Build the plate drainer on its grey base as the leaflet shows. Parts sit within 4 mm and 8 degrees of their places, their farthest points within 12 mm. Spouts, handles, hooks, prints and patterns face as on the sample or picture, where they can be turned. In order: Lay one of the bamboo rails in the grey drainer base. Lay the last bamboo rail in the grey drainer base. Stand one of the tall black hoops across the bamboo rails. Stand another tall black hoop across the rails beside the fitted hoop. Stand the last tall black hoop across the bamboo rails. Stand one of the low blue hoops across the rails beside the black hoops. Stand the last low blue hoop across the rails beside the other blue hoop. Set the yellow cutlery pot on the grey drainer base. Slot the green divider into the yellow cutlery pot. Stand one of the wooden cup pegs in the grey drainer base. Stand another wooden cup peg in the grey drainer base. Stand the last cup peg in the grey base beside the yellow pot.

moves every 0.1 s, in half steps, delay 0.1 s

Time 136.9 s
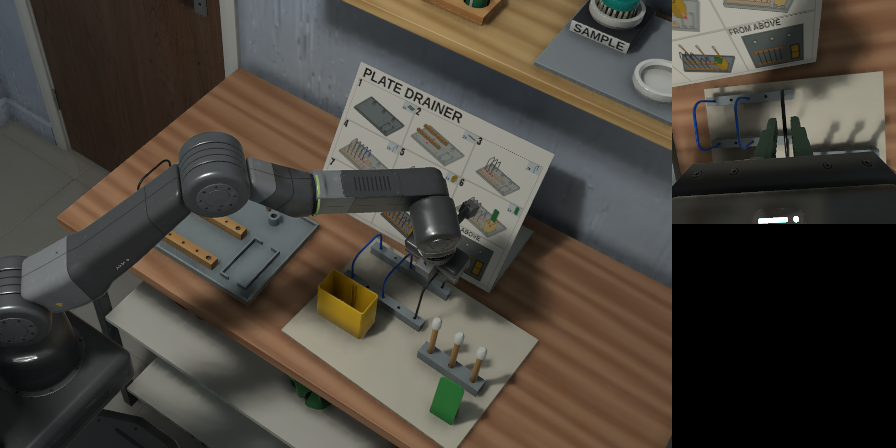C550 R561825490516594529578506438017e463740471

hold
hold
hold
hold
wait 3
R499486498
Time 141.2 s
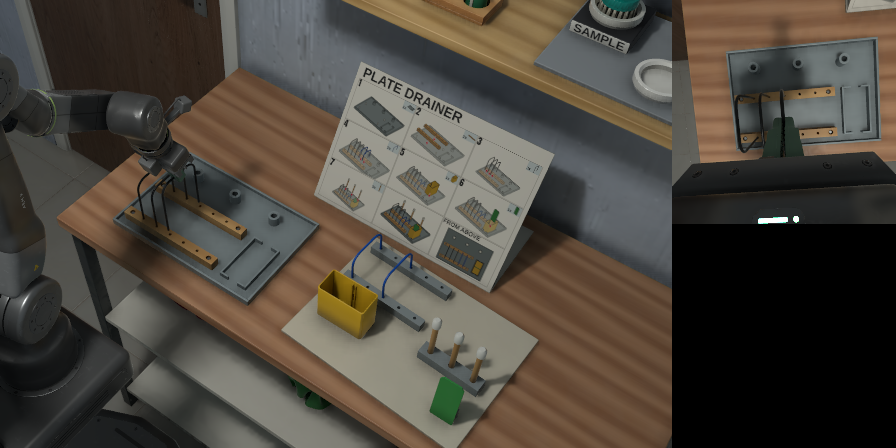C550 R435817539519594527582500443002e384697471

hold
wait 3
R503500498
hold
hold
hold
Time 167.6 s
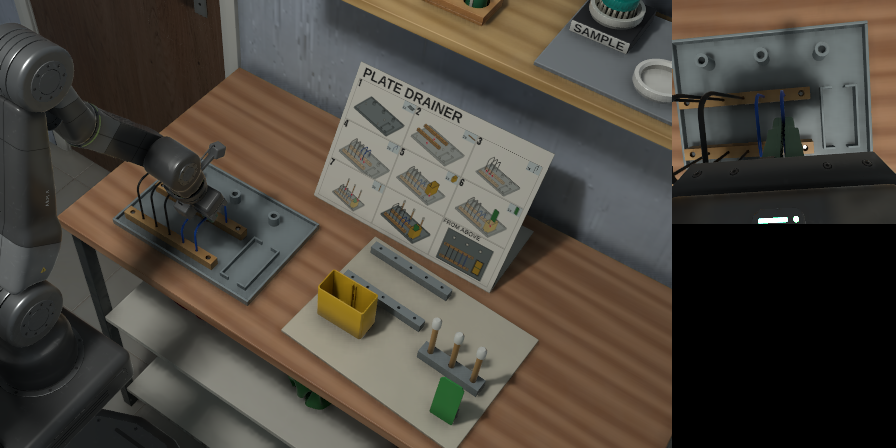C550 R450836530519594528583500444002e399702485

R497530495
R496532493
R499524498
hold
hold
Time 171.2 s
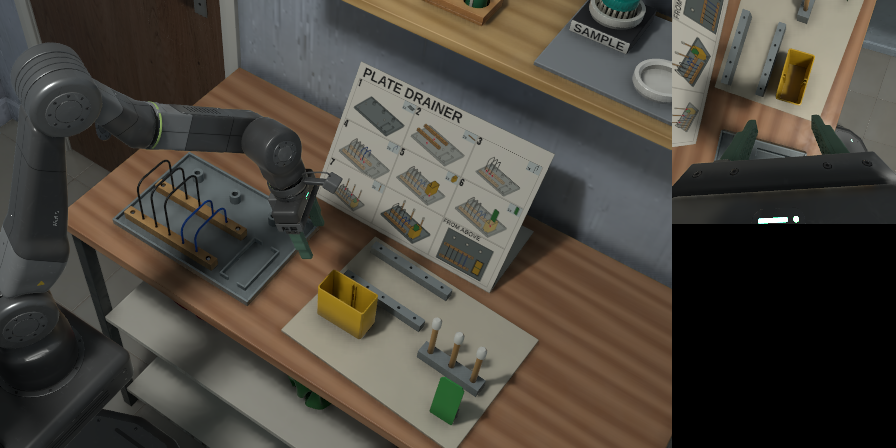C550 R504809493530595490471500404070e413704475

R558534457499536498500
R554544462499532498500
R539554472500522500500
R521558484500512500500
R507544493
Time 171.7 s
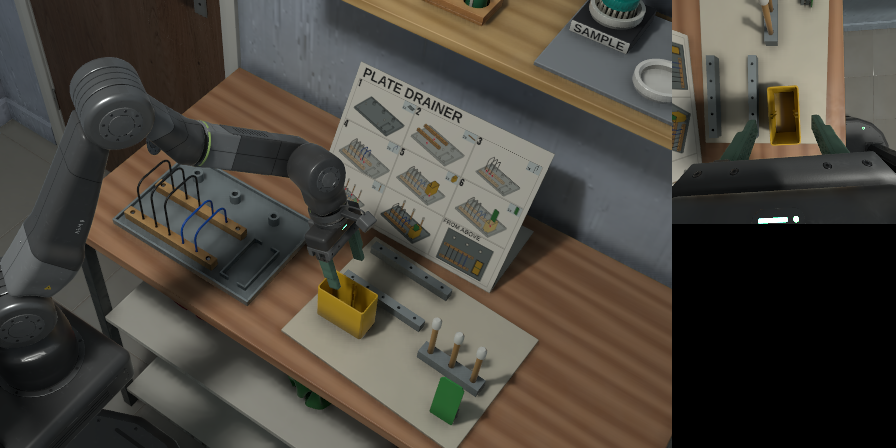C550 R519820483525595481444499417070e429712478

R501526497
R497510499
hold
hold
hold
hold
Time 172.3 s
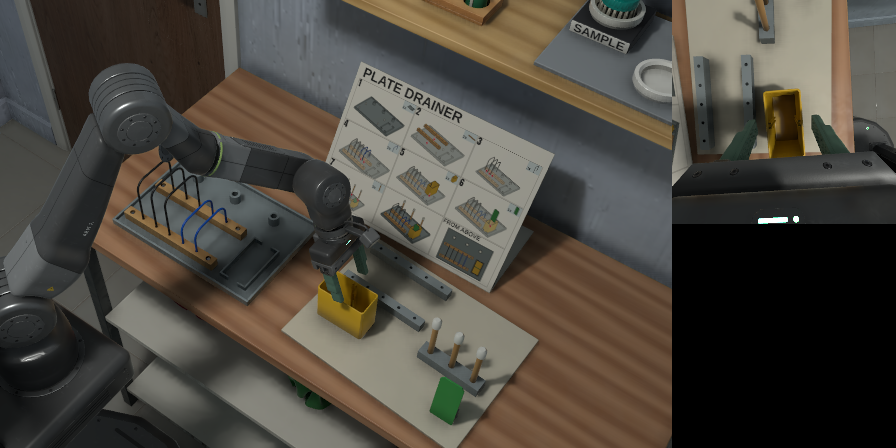C550 R520827482525595481442499418070e434715479

R494498499
R494496499
hold
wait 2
R497508499
R497520499
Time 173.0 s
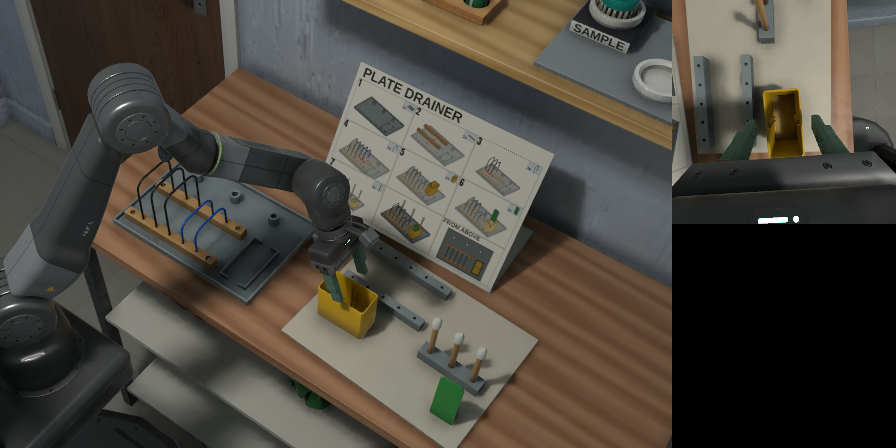C550 R520827482525595481442499418070e433715479

R497532499502500499500
R498538501
R496540501
R497538502
R498530501
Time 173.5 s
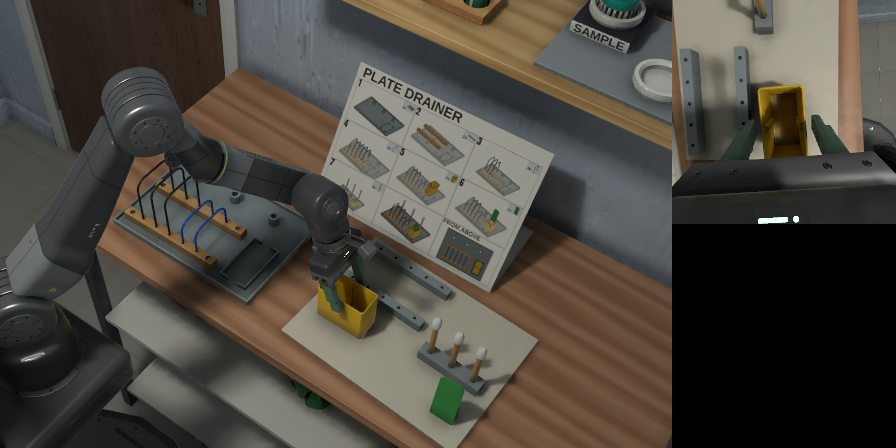C550 R520836483526595481442500418070e437718481

R497518499
hold
R497500499
R497498499
R497498499501500497483
hold
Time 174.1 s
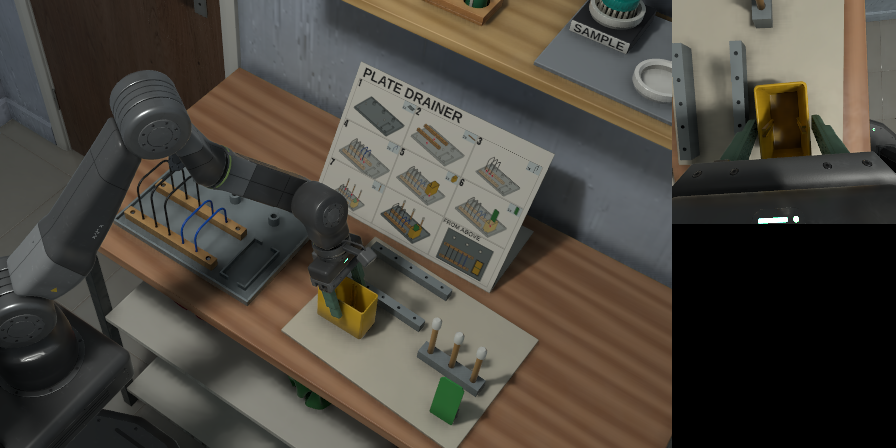C550 R520840483526595482442500418070e440720482

R497498499500500500500
hold
R497498499
hold
hold
R497498499500500500497
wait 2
R497486499
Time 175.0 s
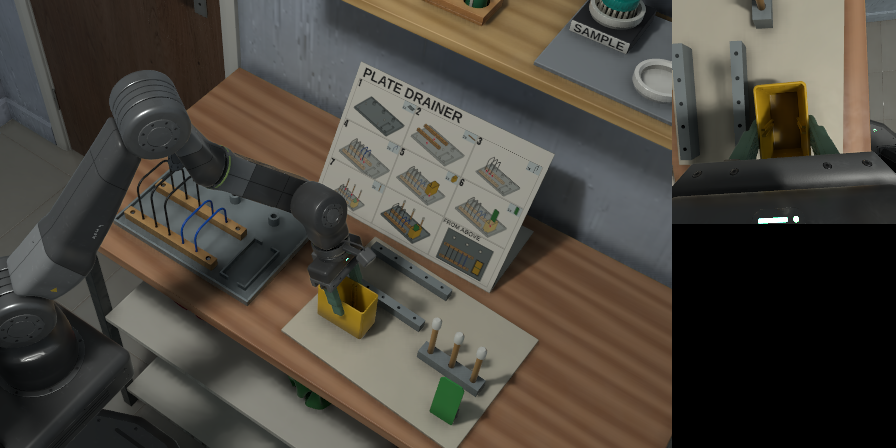C550 R520840483526595482442500418055e440720482

R497474499
R497454499500496500500
R496442501500488500500
R490438507500480500500
R483444511500472500500
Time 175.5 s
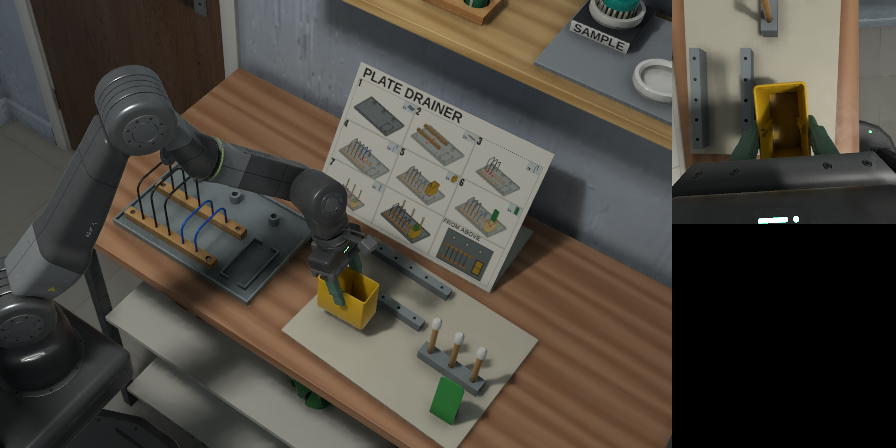C550 R520830483527595483447500415055e435716480

R472454519500466500500
R462466526500464500500
R455476530500462500500
R453480531500462500500
R452484529500462500500
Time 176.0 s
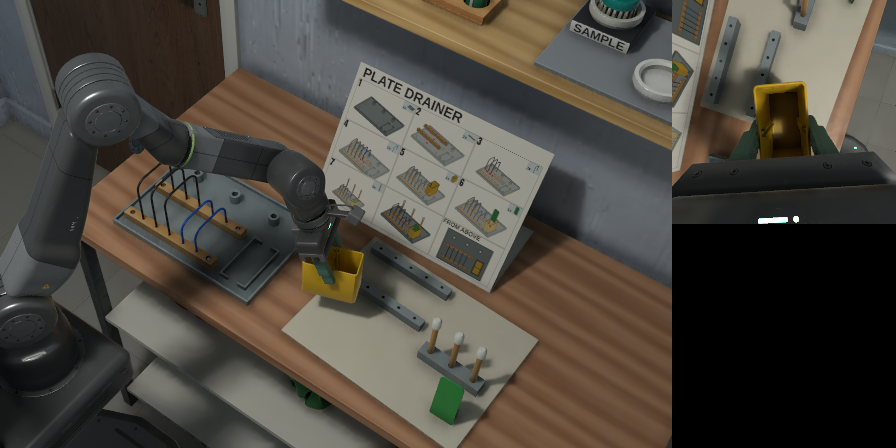C550 R511821489531595493477500403055e424709477

R451486531502462499500
R449490532502464499500
R451490531500464500500
R450494533500462500500
R450494533500462500500
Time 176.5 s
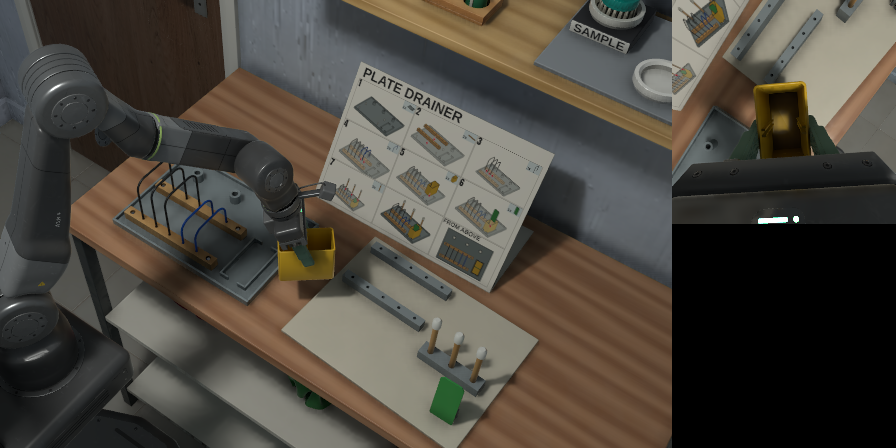C550 R499818497532595504511500401055e413704475

R449494532500462500500
R450496529500462500500
R451498531500464500500
R449500532500464500500
R450502533500462500500
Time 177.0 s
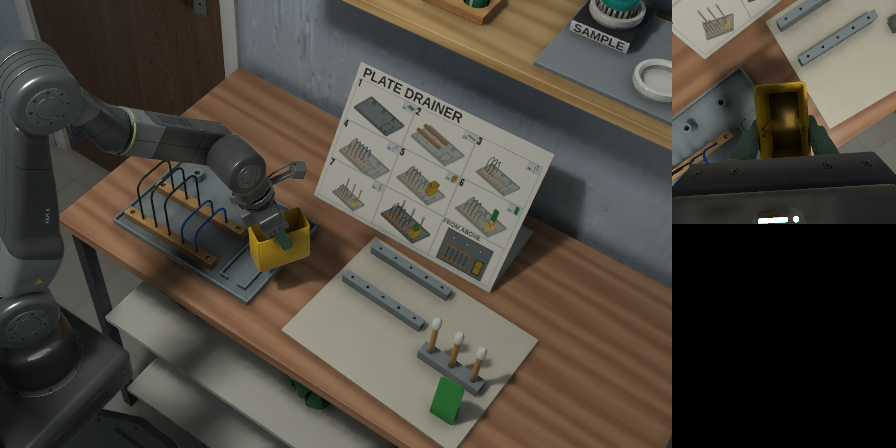C550 R486818506529595514544500410055e405701473

R449506532500462500500
R451510531500462500500
R453518527500464500500
R464530522501466502500
R474544515501468502500
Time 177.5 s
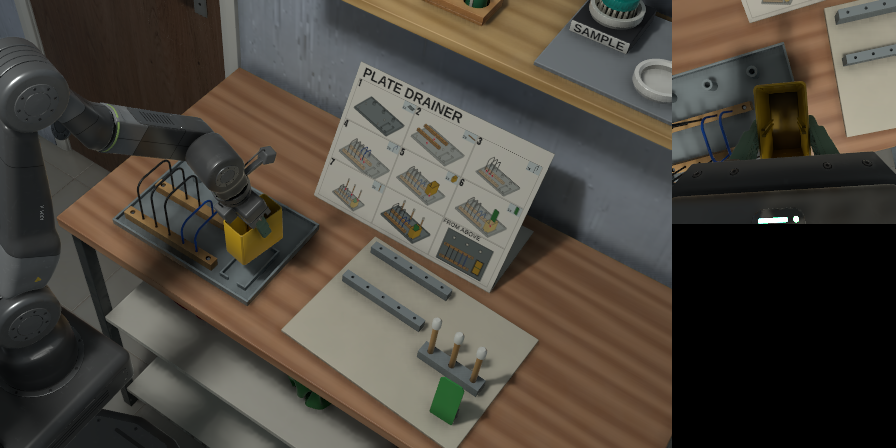C550 R473821514523595523572499431055e400700473

R487554506500476500500
R494554502500486500500
R498542501500494500500
R499526498500498500500
hold
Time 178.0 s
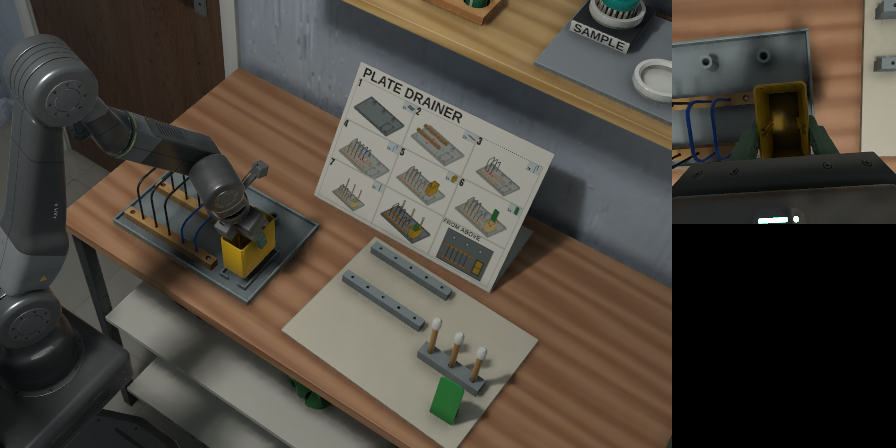C550 R471834516519595527582500443055e408703479

hold
R497498499
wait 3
R499500498
hold
hold
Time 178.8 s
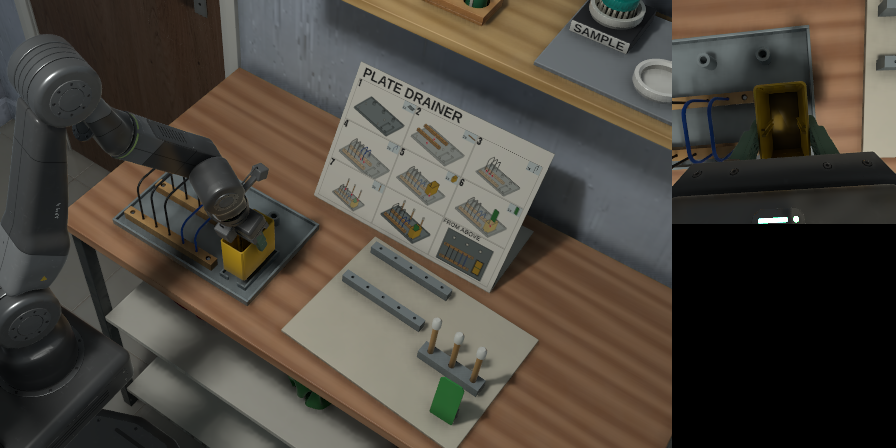C550 R471835515518595527582500443055e409704480

R500498500
hold
hold
R497502499
R497506499
R497508499
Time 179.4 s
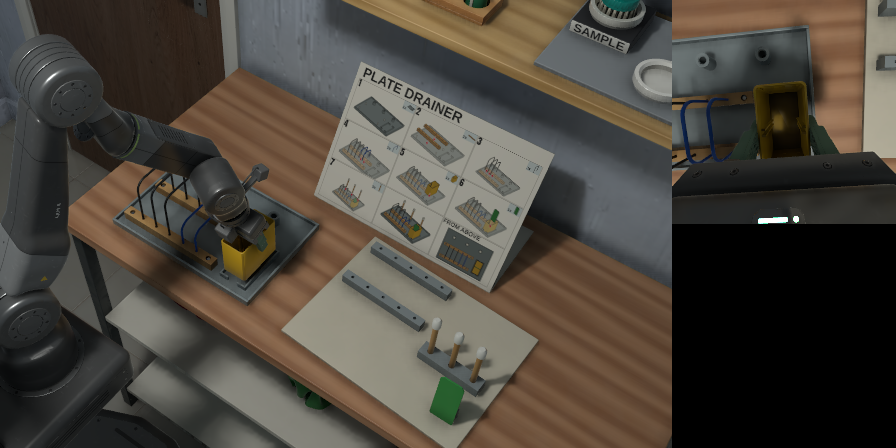C550 R471835516518595527582500443055e409704480

R499508498
R499510498
R497510499
R497510499
R497510499
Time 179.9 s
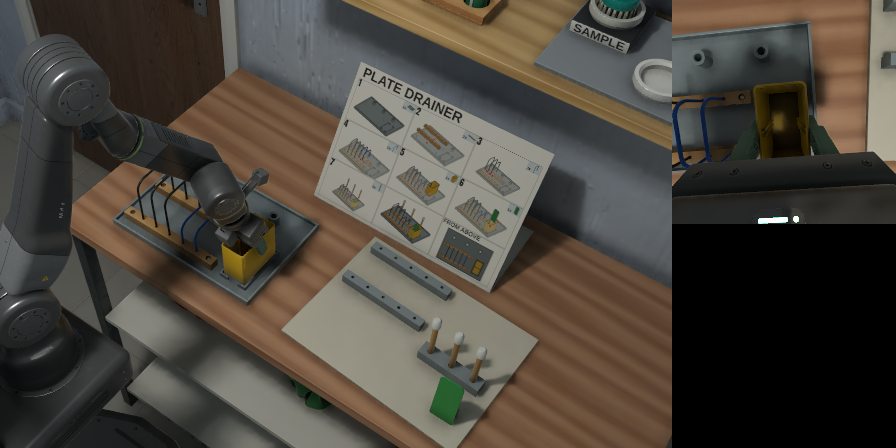C550 R471838515518595527582500443055e411705482

R499510498
R499508498
R499506498
hold
hold
R499498498500500500500
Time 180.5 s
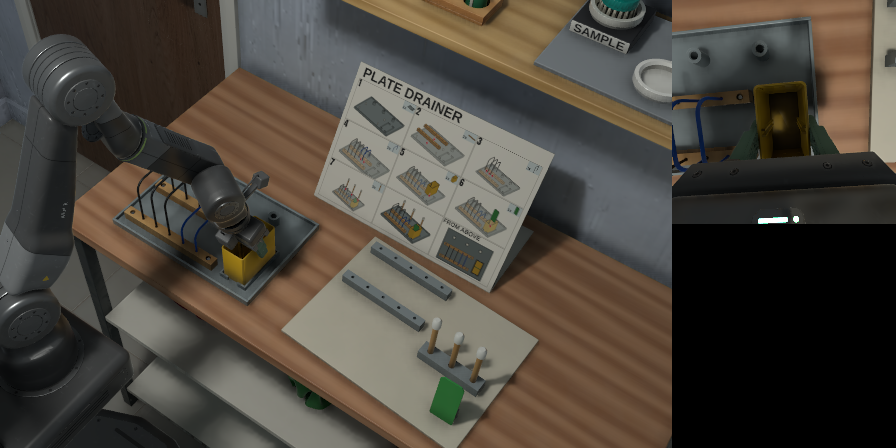C550 R471840515518595527582500443055e413706483

hold
hold
hold
R498500501500500500508
hold
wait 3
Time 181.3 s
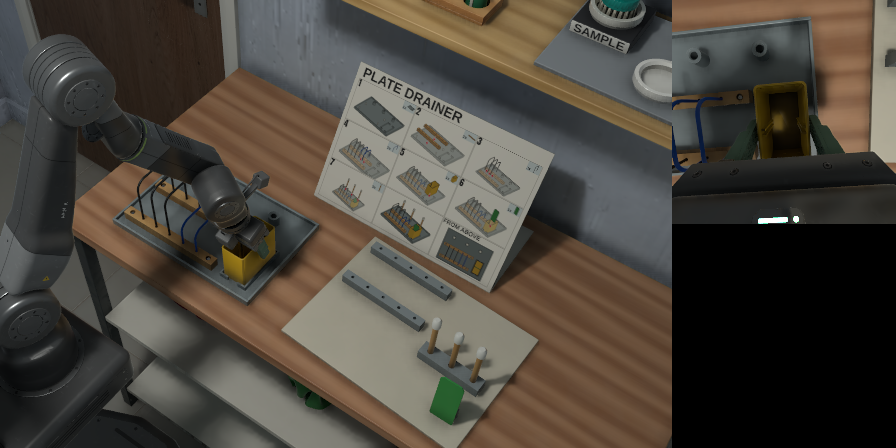C550 R471840515518595527582500443063e413706483

hold
R499488498
R497474499
R497454499
R499440496
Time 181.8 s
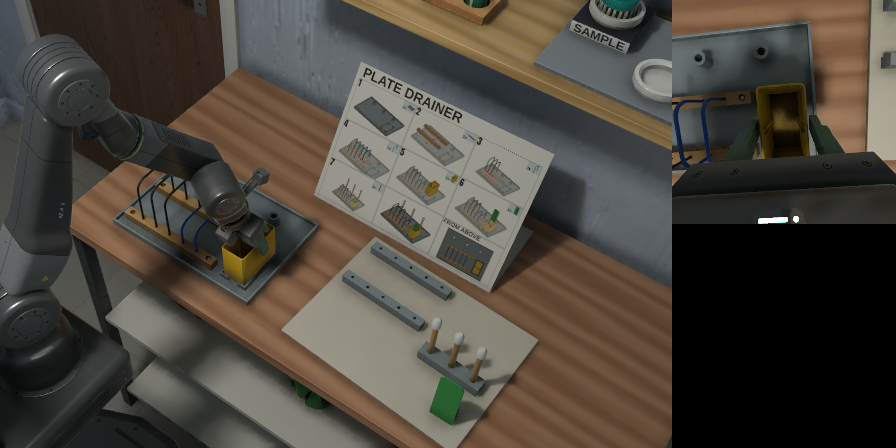C550 R471837515518595526582500443063e411705482

R513438487499502498500
R530446473499506498500
R553458453500516500500
R569466437499526498500
R575474433497534499500
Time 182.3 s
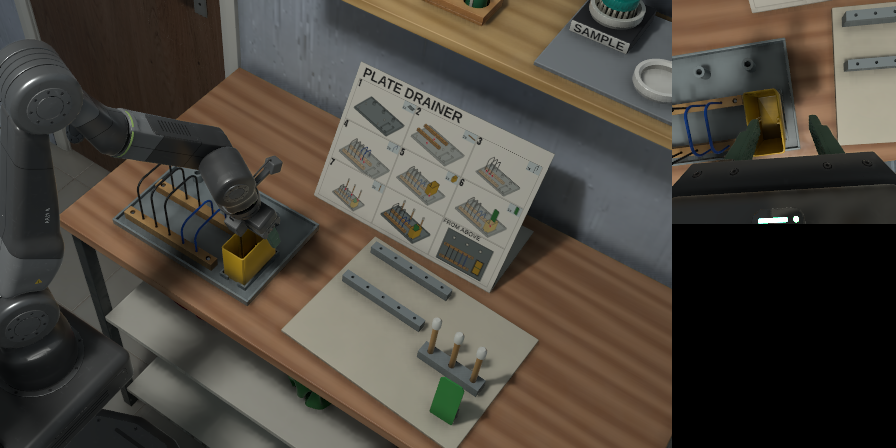C550 R479823508521595525577500436063e405701473

R573480437497538499500
R573484437496540498500
R570486436494540499460
R569488435494540499460
R569488435497540499460
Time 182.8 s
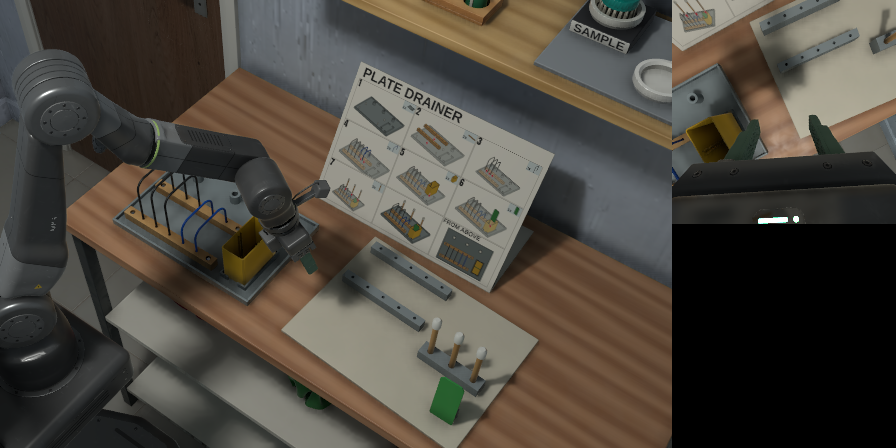C550 R499818491528595513550497414062e412703470

R569490435497540499463
R569490435496540501500
R568490436496538501500
R568492436496538501500
R568492436496540501500
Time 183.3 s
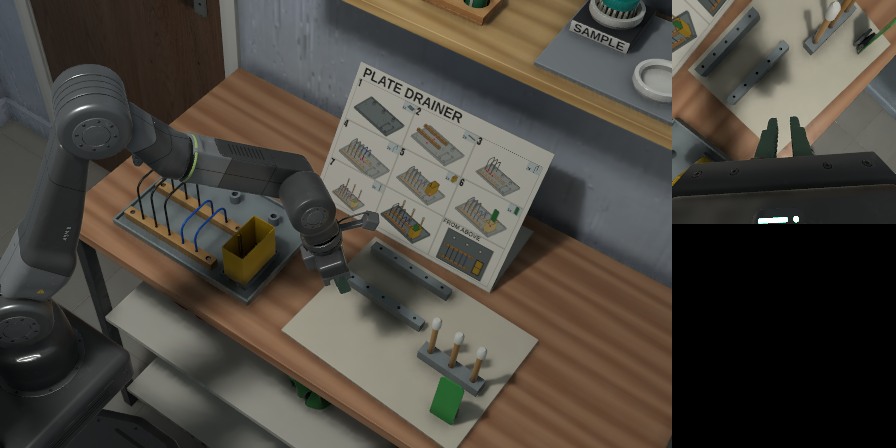C550 R518816473529596500516495402015e423707468

R568492436496540501500
R568492436496540501500
R567494434496540501500
R566494437497538499500
R566496437498538501500
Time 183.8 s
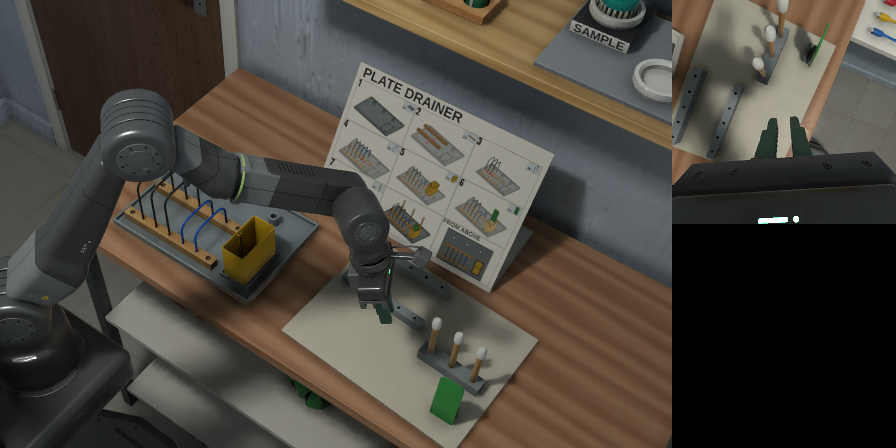C550 R537814456525596486480491403015e438716466

R566498437497540502500
R567500434497538502500
R568506433498534501500
R568512436498530501500
R555522446498520501500
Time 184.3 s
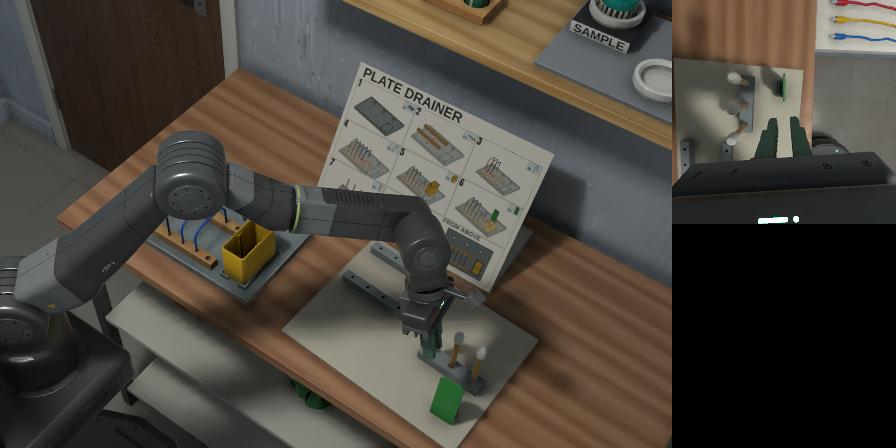C550 R556815439516596477448489415015e456731461

R538530463499510498500
R518528481
R504520495
R497510499
hold
